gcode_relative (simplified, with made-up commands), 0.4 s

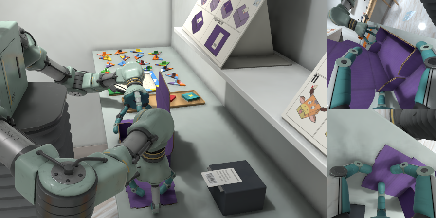R 458 -226 764, 0 12 -99, -3 99 12, 45, tips 0 -32 133, 26 15 132, -26 15 132. L 448 64 841, 1 -94 -34, -87 16 -47, 142, tips 0 88 142, 51 -30 152, -79 -45 140. Base. Camera 381 -949 1386, 13 89 -44, 99 -14 1

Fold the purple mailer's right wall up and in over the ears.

T1 G91 G1 X0.2 Y3.3 Z17.9 A10.7 B-0.2 C0.0 S44.0
T1 M100 (thumb) 0.0 1.1 -0.2
T2 G91 G1 X0.1 Y0.4 Z-0.2 A0.0 B0.0 C0.0 S127.4
T2 M100 (thumb) 0.0 -1.6 1.3
